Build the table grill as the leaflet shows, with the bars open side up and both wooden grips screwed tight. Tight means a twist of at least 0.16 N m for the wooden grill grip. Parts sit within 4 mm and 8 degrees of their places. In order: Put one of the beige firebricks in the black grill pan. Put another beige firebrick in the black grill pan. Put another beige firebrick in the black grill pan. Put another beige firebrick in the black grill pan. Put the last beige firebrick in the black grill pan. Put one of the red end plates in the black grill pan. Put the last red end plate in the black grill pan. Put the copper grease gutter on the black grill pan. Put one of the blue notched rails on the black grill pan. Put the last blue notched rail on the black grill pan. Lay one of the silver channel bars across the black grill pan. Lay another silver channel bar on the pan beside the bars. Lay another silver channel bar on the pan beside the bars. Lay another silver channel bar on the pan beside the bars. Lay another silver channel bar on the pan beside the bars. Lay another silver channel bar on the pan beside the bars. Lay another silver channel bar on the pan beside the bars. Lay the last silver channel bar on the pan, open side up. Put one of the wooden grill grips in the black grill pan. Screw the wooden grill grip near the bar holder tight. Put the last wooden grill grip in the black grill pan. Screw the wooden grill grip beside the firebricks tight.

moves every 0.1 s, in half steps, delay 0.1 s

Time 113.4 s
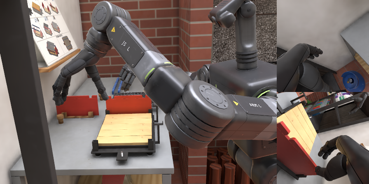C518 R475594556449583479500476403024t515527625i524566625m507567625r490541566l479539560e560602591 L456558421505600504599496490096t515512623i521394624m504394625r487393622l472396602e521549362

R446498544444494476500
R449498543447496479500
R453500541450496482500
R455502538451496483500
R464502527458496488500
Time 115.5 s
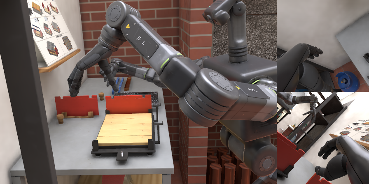C518 R451594590478561424499422437024t515527625i524566625m507567625r490541566l479539560e525597614 L463558442504600504600496499096t515512623i521394624m504394625r487393622l472396602e533548392

B488449521
B489454519
B491462516
B494472511
B496483506
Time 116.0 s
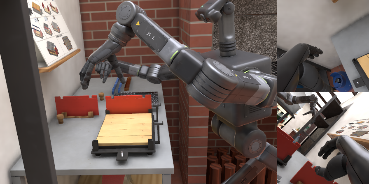C518 R444594605483561423503422437024t515527625i524566625m507567625r490541566l479539560e517597632 L467557458504600504600496506096t515512623i521394624m504394625r487393622l472396602e540549411

hold
hold
hold
hold
hold
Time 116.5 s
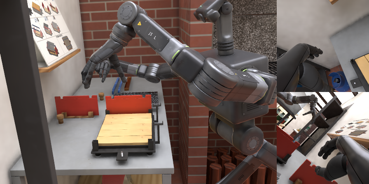C518 R444594606484562423504422437024t515527625i524566625m507567625r490541566l479539560e517597634 L467558459504600505600496506096t515512623i521394624m504394625r487393622l472396602e540549413

hold
hold
hold
hold
hold
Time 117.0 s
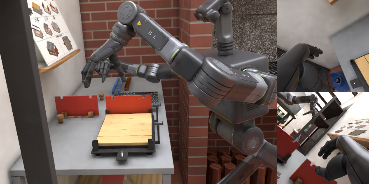C518 R444594607484561423504422437024t515527625i524566625m507567625r490541566l479539560e517597634 L467558460504600504600496506096t515512623i521394624m504394625r487393622l472396602e540548413

hold
L506496483504506500500
L511492464509512501500
L516488441516520501500
L518488431521524501500
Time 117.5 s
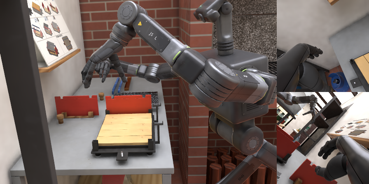C518 R444594607484561423504422437024t515527625i524566625m507567625r490541566l479539560e517597634 L468557456504600508600496501096t515512623i521394624m504394625r487393622l472396602e543551409

L516488434518522502500
L512490451513518501500
L509492475507510500500
hold
hold
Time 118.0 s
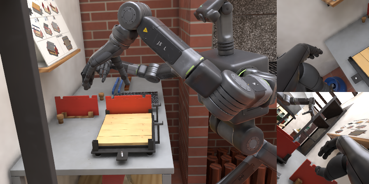C518 R444594607484562423504422437024t515527625i524566625m507567625r490541566l479539560e517597634 L471555444505598519599497486096t515512623i521394624m504394625r487393622l472396602e547555404

hold
L502500497
hold
Re490514486
Re484522476 L503498499
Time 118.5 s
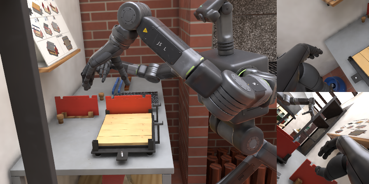C518 R444594607484562423504422437024t515527625i524566625m507567625r490541566l479539560e517597634 L471555444506598519599497486096t515512623i521394624m504394625r487393622l472396602e547555404

Re482526472
Re481520474
Re479518473
hold
Re490506486
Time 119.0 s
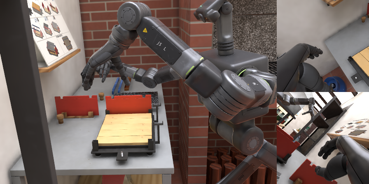C518 R444594607484561423504422437024t515527625i524566625m507567625r490541566l479539560e513603628 L471555444506598519599497486096t515512623i521394624m504394625r487393622l472396602e547555404

hold
hold
hold
R495492490508502503500t500495500i500505500m500505500e500492504
R484488476516504505500t500490500i500511500m500511500e501486510
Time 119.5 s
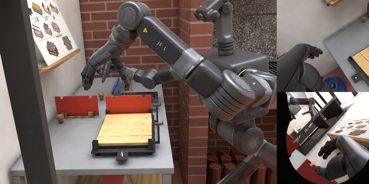C518 R443594606483563424504423436027t515526625i524567625m507568625r490541566l479539560e512603626 L471555445506598519599497486096t515512623i521394624m504394625r487393622l472396602e547555404

R471482460527508510500
R459482446539510513500
R447486431550514518500
R439494421554514520500
R436502417555516521500
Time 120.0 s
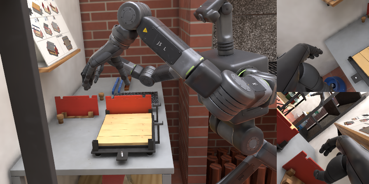C518 R431592593470582451504450414045t515517625i524577625m507578625r490541566l479539560e508598625 L471555444506598519599497486096t515512623i521394624m504394625r487393622l472396602e547555404

R436508417557516522500
R439520421554516522500
R443528426550514522500
R453536440540512518500
R467536455529510514500
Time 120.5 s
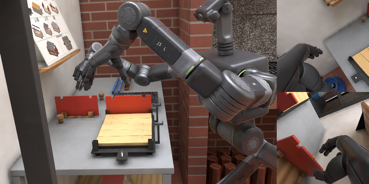C518 R415598577452587494498492400045t515517625i524577625m507578625r490541566l479539560e500596616 L471555444506598519599497486096t515512623i521394624m504394625r487393622l472396602e547555404

R483532475518506509500
R494522487
R500510496
R503502499500500500500
hold
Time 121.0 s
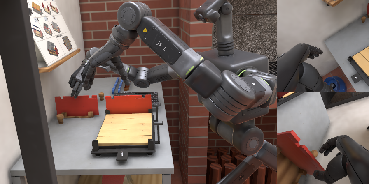C518 R413604574449586502496500400045t515517625i524577625m507578625r490541566l479539560e500598614 L471555444506598519599497486096t515512623i521394624m504394625r487393622l472396602e547555404

hold
hold
hold
R502496501
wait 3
R503504499
R503512499
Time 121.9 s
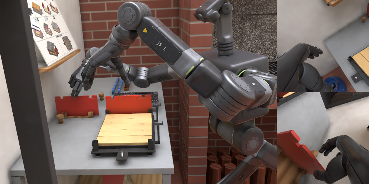C518 R413604574449586502496500400045t515517625i524577625m507578625r490541566l479539560e500598614 L471555444506598519599497486096t515512623i521394624m504394625r487393622l472396602e547555404

R502522501
R502526501
R502524501
R503516499
R503508499
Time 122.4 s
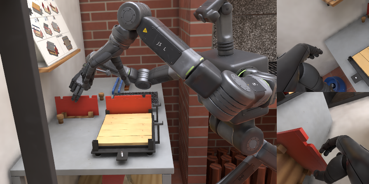C518 R412610574449586502496500400045t515517625i524577625m507578625r490541566l479539560e501601615 L471555444506598519599497486096t515512623i521394624m504394625r487393622l472396602e547555404

hold
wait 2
Rt500508500i500495500m499495500
hold
Ri500495500m500495500
Rt500505500i500495500m500495500
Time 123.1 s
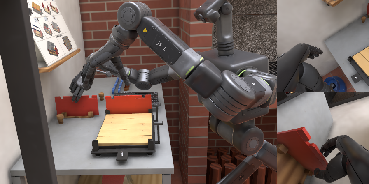C518 R412610574449586502496500400034t515524625i524573625m506573625r490541566l479539560e501601615 L471555444506598519599497486096t515512623i521394624m504394625r487393622l472396602e547555404

Rt500505500i500495500m500495500
Rt500505500i500495500m500495500
Rt500505500i500495500m500495500
Rt500505500i500495500m500495500
Rt500505500i500495500m500495500
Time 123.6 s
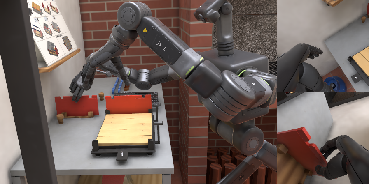C518 R412610574449586502496500400021t515530625i524566625m506566625r490541566l479539560e501601615 L471555444506598519599497486096t515512623i521394624m504394625r487393622l472396602e547555404

Rt500505500i500495500m500495500
Rt500506500i500495500m500495500
Rt500506500i500495500m500495500
Rt500506500i500495500m500495500
Rt500501499i500498500m500497500
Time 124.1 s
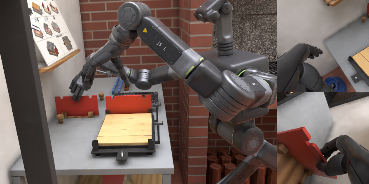C518 R412610574449586502496500400006t515537625i524558626m506558626r490541566l479539560e501601615 L471555444506598519599497486096t515512623i521394624m504394625r487393622l472396602e547555404

Rt500510496i499497498m500497498l500500499
Rt501517493i498494497m500494496r500500497l500500497
Rt502522491i498491496m499492495l501500497
Rt502520493r500500497
Rr500500497l501501497
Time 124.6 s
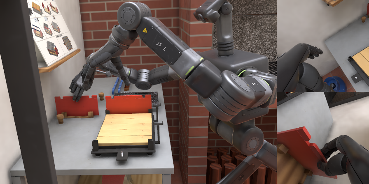C518 R412611574449586502496500400003t515540624i524557625m506558625r491540563l479539557e501601615 L471555444506598519599497486096t515512623i521394624m504394625r487393622l472396602e547555404

hold
Rm500491496r499500497l500500498
Rr499500497l500500498
hold
hold
Rr500501498l500501498
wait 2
